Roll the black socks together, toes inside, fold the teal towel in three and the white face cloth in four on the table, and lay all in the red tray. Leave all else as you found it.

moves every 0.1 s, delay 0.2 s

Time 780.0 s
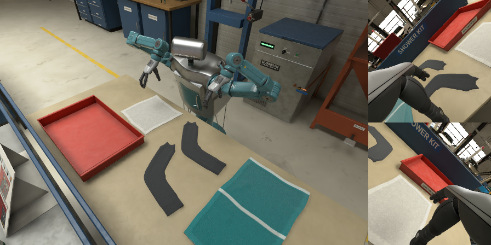C542 R449671527500600500426500433096t515488623i521606624m504606625e417633597 L535661468500600500574500567096t515512623i521394624m504394625e612656482

hold
R500498500 L500498500
R501494501e500499499 L501495501e502494502
R501490501e500497498 L501490501e503489504
R501485501e501493499 L501486501e505483505
R501482501e503489500 L501482501e506477507
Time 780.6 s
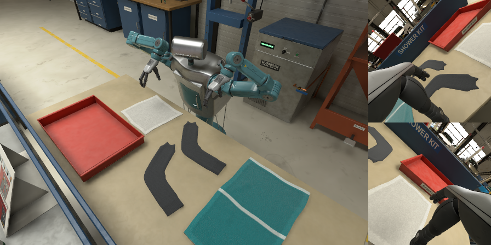C542 R449669528500600500426500433096t515488623i521606624m504606625e417633597 L536659468500600500574500567096t515512623i521394624m504394625e612655482

R501478501499500501500e504485502 L501477501499500501500e506472509
R501474500e505483502 L501474501e506469510
R500474500e506482503 L500474500e505468509
R500478500e505482504 L500477500e504471507
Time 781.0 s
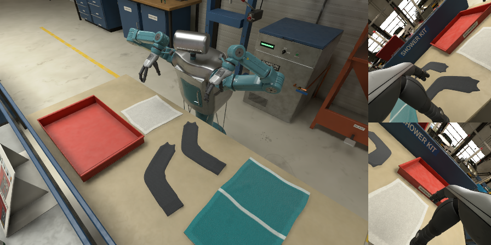C542 R449660528499600499426499433096t515488623i521606624m504606625e418628597 L536650469499600499574501567096t515512623i521394624m504394625e614645486

R500480500e505482504 L500480500e504473506
R500478500e506481504 L500478500e504472507
R500479500e505482504 L500479500e504473506
R500479500e505482504 L500479500e503473505
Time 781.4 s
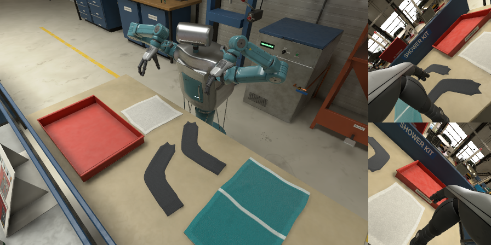C542 R449650528499600499426499433096t515488623i521606624m504606625e420620599 L536640469499600499574501567096t515512623i521394624m504394625e616632489

R500479500e506481504 L500479500e503473506
R500480500e505482503 L500480500e503474506
R500481500e505483503 L500481500e503475504
R500479500e505481504 L500480499e503474504
